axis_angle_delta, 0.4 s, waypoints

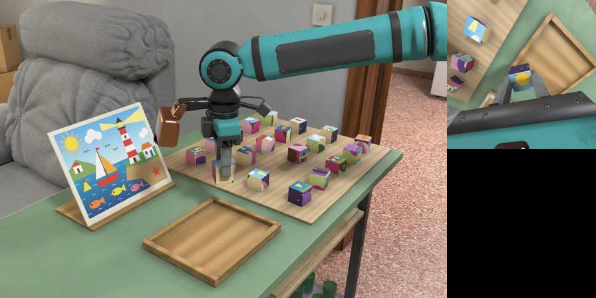R 669 303 119, 0 -1 -100, -77 63 -1, 39. Camera 114 1014 577, 56 -72 -42, -79 -62 1

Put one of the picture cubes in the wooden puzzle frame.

position: 0.7 15.0 -0.6; rotation: 0.02 0.01 1.00 34.7; gripper: 3.3
